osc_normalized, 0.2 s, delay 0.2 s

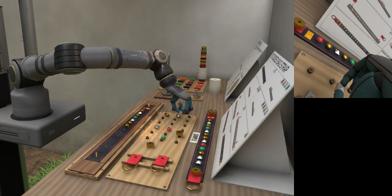R 600 151 812, 0 0 -100, 95 -32 0, 4, tips 15 26 90, 15 48 91, 6 37 58. Base. Camera 778 -741 1140, -32 91 -28, 94 33 1

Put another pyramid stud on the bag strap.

[-0.174, -0.205, 0.003, 0.001, 0.004, 0.111, 1.00, 0.000, 0.000, 0.000, 0.000, 0.000, 0.000, 0.000, 0.000, 0.000, 0.000, 0.000, 0.000]
